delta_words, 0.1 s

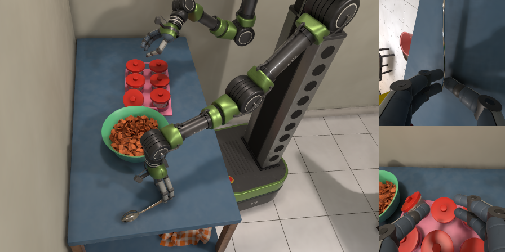R -83 838 1146, -72 64 -28, -36 0 93, 35, tips 0 -27 145, 12 26 146, -12 26 147. L 32 1037 583, 36 82 -46, -43 58 69, 1, tips 0 11 145, 12 -6 146, -12 -7 146. Base. Camera 1839, 8 75 66, 99 -11 0

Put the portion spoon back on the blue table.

R right 0 open 1t500500500i500500500m500500500 L left 6 up 13 away 7 tipaway 0 open 8t500505499i500492499m500493499
